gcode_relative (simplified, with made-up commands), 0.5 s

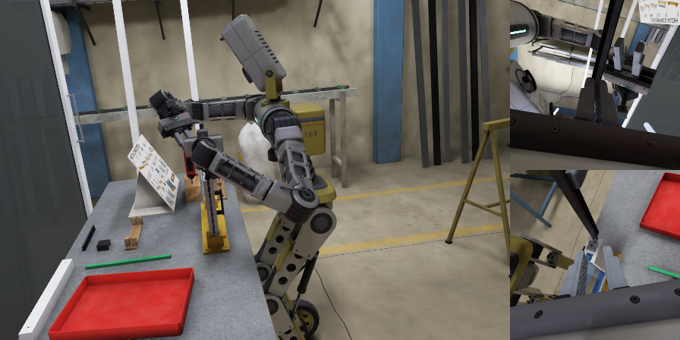R 359 131 1092, -41 59 -70, 85 52 -7, 23. L 310 208 1136, 2 -100 0, 100 2 0, 4. Base. Camera 282 1525 1436, -9 -95 -31, -99 12 -8

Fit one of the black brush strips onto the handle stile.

T2 G91 G1 X-0.2 Y-0.2 Z-5.8 A0.0 B0.0 C0.0 S0.0
